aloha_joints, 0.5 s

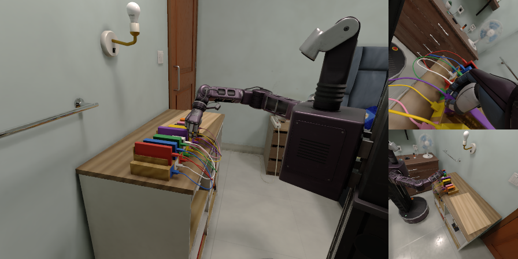R joints 92 30 -86 80 -57 71 112, 514 -13 880, 11 8 -99, -37 93 4, 8, tips 13 27 104, 21 47 106, 5 48 105, -8 36 47, -18 35 43. Torso joints 508. Base. Camera -15 631 1214, 59 -73 -34, -77 -64 3
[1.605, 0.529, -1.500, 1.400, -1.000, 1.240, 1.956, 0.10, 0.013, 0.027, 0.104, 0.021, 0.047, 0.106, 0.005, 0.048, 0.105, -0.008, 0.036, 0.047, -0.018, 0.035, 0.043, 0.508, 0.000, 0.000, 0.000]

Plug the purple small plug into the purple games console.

[1.607, 0.520, -1.499, 1.389, -1.002, 1.239, 1.953, 0.00, 0.015, 0.045, 0.097, 0.018, 0.037, 0.102, 0.005, 0.040, 0.101, -0.008, 0.036, 0.046, -0.018, 0.035, 0.043, 0.508, 0.000, 0.000, 0.000]
